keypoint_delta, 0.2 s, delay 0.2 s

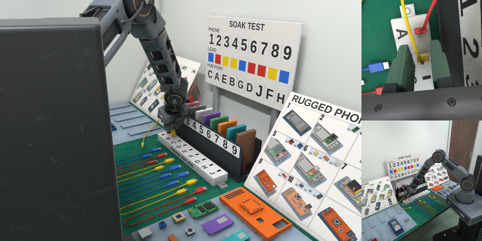R -33 427 956, -10 85 52, 84 -21 51, 23. Base. Camera 1307, 0 39 92, 100 0 0

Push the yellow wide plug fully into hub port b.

R501499504512496507489502493 B500500500
